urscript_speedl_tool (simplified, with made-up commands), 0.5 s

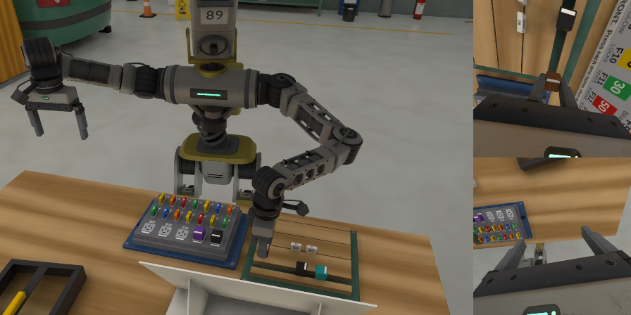R -442 476 835, 0 100 0, -99 0 12, 110. L 79 713 669, 0 100 0, -24 -1 -97, 27. Base. Camera 790, 1 55 84, 100 -1 0

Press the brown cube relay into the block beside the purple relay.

right: speedl(in_tool([0.000, 0.000, 0.000, 0.00, 0.00, 0.00]), a=5)
right: rq_move(0)
left: speedl(in_tool([-0.141, -0.018, -0.063, 0.00, 0.01, 0.95]), a=5)
left: rq_move(255)
set_base([0.000, 0.000, 0.000])
